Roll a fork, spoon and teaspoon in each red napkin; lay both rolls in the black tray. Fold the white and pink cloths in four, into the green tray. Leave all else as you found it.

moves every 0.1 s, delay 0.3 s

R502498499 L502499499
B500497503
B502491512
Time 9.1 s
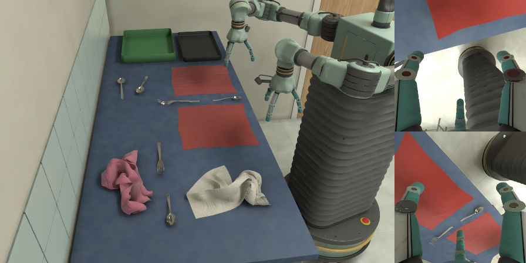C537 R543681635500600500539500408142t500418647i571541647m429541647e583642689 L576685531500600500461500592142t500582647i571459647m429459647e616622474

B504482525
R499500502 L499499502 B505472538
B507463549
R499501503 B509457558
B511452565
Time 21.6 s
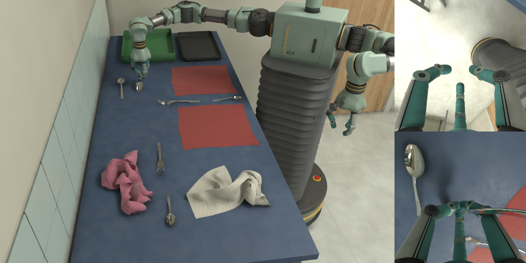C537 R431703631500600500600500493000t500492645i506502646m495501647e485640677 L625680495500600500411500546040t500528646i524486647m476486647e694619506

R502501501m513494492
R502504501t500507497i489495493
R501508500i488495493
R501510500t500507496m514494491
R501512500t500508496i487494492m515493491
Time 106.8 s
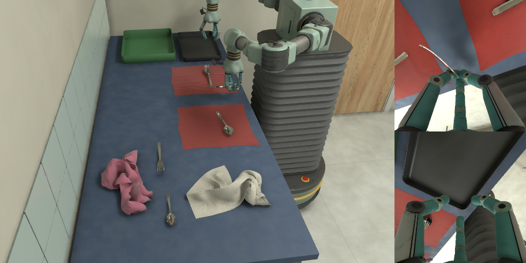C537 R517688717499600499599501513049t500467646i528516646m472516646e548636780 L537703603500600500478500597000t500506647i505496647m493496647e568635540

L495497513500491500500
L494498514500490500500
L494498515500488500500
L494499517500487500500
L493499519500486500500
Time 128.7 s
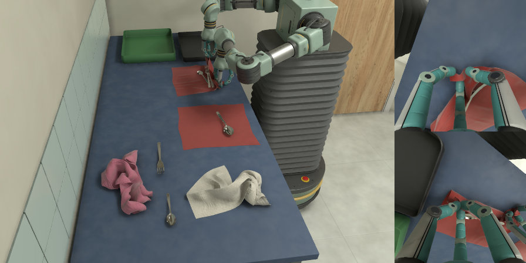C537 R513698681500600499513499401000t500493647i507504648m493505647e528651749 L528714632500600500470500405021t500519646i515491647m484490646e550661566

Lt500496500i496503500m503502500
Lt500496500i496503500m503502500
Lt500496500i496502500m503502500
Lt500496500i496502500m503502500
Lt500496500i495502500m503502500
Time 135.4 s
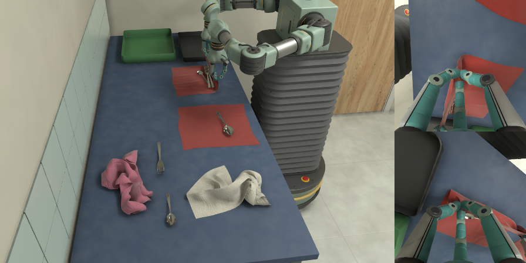C537 R513698680500600499513499401000t500493647i507504648m493506647e528652748 L520700621500600501441501419000t500507646i507496648m493495646e552647558

L501499497
Rm533478470 Li459524455
hold
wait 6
Lt500469476
hold
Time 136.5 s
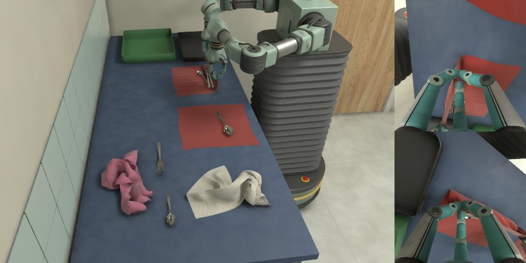C537 R513698680500600499513499401000t500494646i507504648m493507647e528652748 L519699620500600501439501421000t500506645i506495648m493494646e552646558

hold
Lm538525459
hold
hold
hold
hold
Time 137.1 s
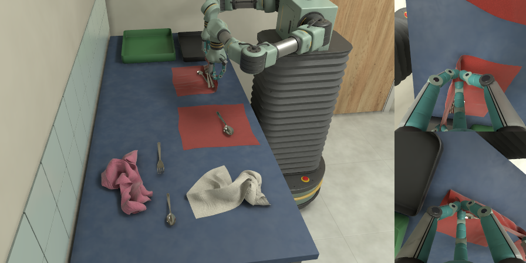C537 R513698680500600499513499401000t500494646i507504648m493507647e528652748 L519699620500600501439501421000t500505645i506495648m493493646e552646558

hold
hold
hold
hold
hold
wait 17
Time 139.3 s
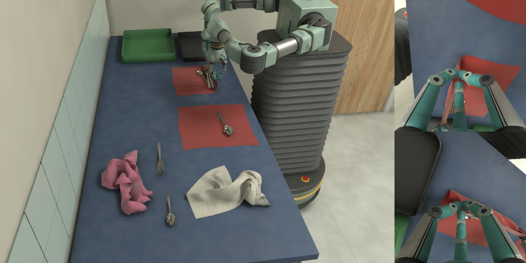C537 R513698680500600499513499401000t500494646i507504648m493507647e528652748 L519699620500600501439501421000t500505645i507495648m493493647e552646558

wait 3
R497500502 L498500498
R493500502 L494501498
R489501501 L490501498
R486502500 L487502498
R483504499 L485503498
R482505499 L484505498
R482507499 L484507498
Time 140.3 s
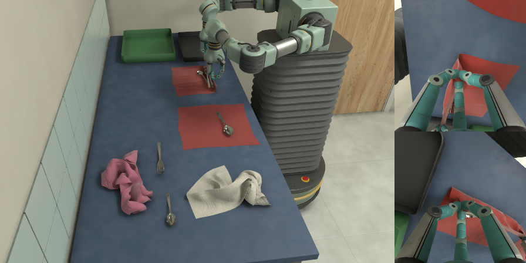C537 R510698680500600499513499401000t500494646i507504648m493507647e528651748 L516699620500600501439501421000t500505645i507495648m493493647e551646559

R483509499 L485510498
R485511500 L487511498
R488511500 L490511497
R490510500 L492509497
R492508500 L494507498
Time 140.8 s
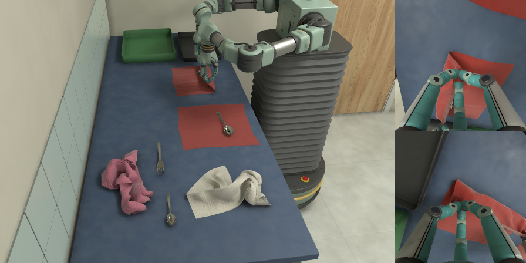C537 R502702679500600499513499401000t500494647i507504648m493507647e527652745 L509703620500600500439501421000t500505645i507496648m493493646e549646562

L497504499
L499502499
hold
hold
hold
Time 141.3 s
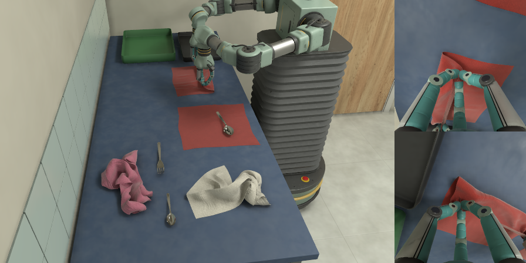C537 R498706678500600499513499401000t500494646i507504648m493507647e527654743 L505706619500600500439500421000t500505645i507496648m493493646e549648563

R499502502 L500502499
R497504502 L499504499
R495507501 L497507499
R494508501 L496508498
R494509501 L495509498
R494509502 L496509498
R495508502 L496508498
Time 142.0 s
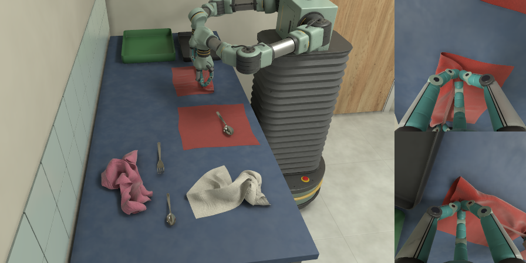C537 R497707678500600499513499401000t500494646i507504648m493507647e527655743 L504708619500600500439500421000t500505645i507496648m493493646e548649564

R496506502 L497506498
R498504502
hold
hold
hold
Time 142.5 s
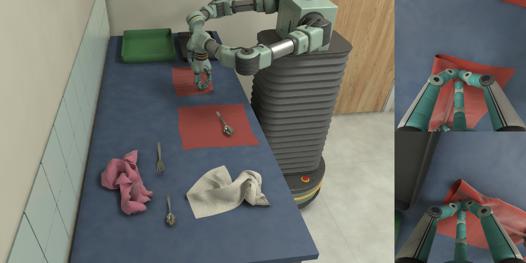C537 R494711678500600499513499401000t500494646i507504648m493507647e527657741 L502712619500600500439500421000t500505645i507496648m493493646e548652565

hold
R499498503t500525482i466480469 L501500498t500470477i460524456m537525460
R498498504t500514489i477487480m521485481 L500499497t500482486i471518472m527519475
Rt500491498i501501495m498499495 Lt500507497i498502492m501504493
Rt500475500i519511498m480509499 L500499497t500525502i519489499m481492500
Rt500472502i523513500m477510501 Lt500528503i524486500m477489501
